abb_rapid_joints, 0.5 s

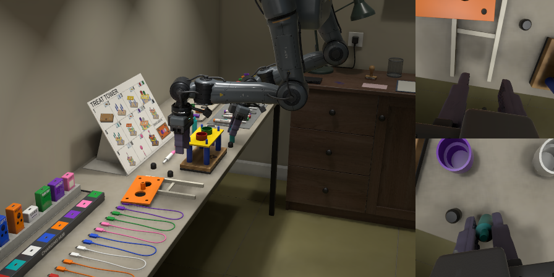R joints -30 6 -9 101 -11 -52 -9, 280 -168 47, 28 16 -94, 50 -87 0, 21. L joints -18 -1 6 112 6 -93 -12, 322 290 151, 0 0 -100, 0 -100 0, 40. Torso joints 639. Base. Camera -352 2002 926, 30 -88 -37, -95 -32 0
T_ROB_R: MoveAbsJ [-29.6,6.0,-8.9,100.9,-11.5,-52.1,-8.9], vmax, fine, tool0;
T_ROB_R: g_MoveTo 21.3;
T_ROB_L: MoveAbsJ [-18.2,-1.4,6.2,111.6,5.6,-93.4,-12.2], vmax, fine, tool0;
T_ROB_L: g_MoveTo 40.0;
Set_torso [638.8];
Set_base [0.0,0.0,0.0];

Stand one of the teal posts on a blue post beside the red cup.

T_ROB_R: MoveAbsJ [-31.8,6.2,-10.1,108.5,-11.5,-57.4,-8.4], vmax, fine, tool0;
T_ROB_R: g_MoveTo 18.3;
T_ROB_L: MoveAbsJ [-18.1,-1.4,6.3,111.6,5.6,-93.4,-12.2], vmax, fine, tool0;
